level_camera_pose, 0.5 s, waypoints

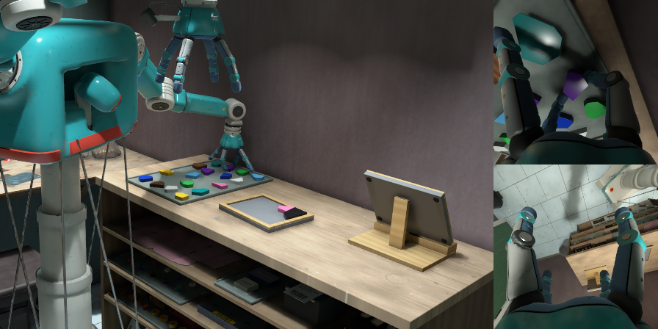R -77 172 1080, 0 100 0, 36 0 93, 126, tips 0 -73 123, 72 0 123, 0 72 123, -72 0 123. L -30 655 2195, -2 100 3, 58 -1 81, 37, tips 0 24 123, 93 0 111, 0 -26 123, -96 0 109. Base. Camera 676, 1 28 96, 100 -5 0
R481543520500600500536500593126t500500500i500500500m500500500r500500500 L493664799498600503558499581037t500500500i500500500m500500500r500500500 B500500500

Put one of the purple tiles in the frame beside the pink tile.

L498654786499600502577500564022t500495499i496500504m500508497r506500505 B501500500
